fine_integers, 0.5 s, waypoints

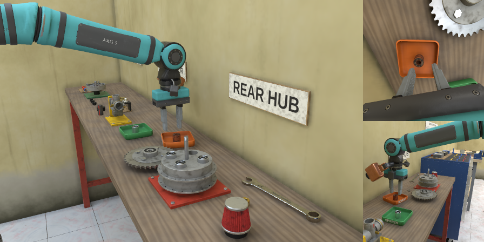R 653 133 58, 0 0 -100, -99 -12 0, 38. Camera 421 -840 385, 25 92 -30, 96 -27 -3
65281,13337,5770,-23543,20770,-45,3783

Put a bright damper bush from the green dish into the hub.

54442,25088,7135,-20959,23310,15,3783
